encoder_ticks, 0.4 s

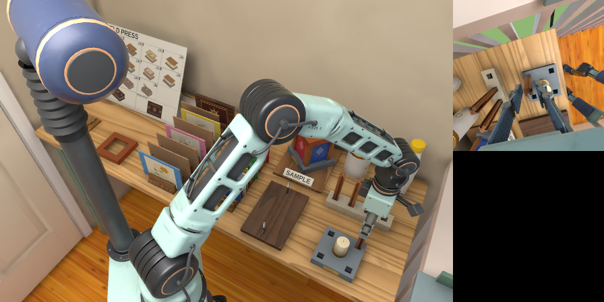R joints -27 40 -22 92 17 52 41, 557 106 956, 0 -1 -100, -66 -75 1, 33. Torso joints 394. Base. Camera 117 -354 1846, 9 67 -73, 98 -17 -3
1736,2499,1793,3095,2245,2640,2510,33,394,0,0,2048

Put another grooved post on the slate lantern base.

1729,2474,1785,3077,2232,2682,2522,33,394,0,0,2048
